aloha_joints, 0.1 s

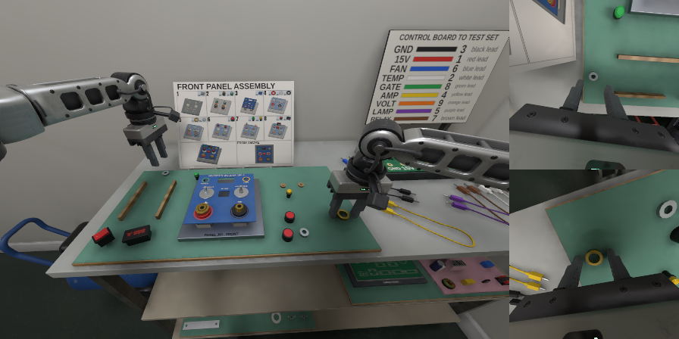R joints 87 60 -88 115 -92 90 -123, 397 -245 26, 0 0 -100, 4 100 0, 46. L joints 102 29 -108 50 -74 88 -81, 593 280 80, 0 0 -100, -99 16 0, 39. Torso joints 329. Base. Camera 127 -4 377, 80 -4 -60, -4 -100 0
[1.782, 0.514, -1.882, 0.865, -1.295, 1.539, -1.415, 0.35, 1.521, 1.045, -1.540, 2.012, -1.604, 1.571, -2.138, 0.42, 0.329, 0.000, 0.000, 0.000]

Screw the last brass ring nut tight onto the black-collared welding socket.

[1.782, 0.514, -1.882, 0.865, -1.295, 1.539, -1.415, 0.35, 1.521, 1.045, -1.540, 2.012, -1.603, 1.571, -2.139, 0.19, 0.329, 0.000, 0.000, 0.000]
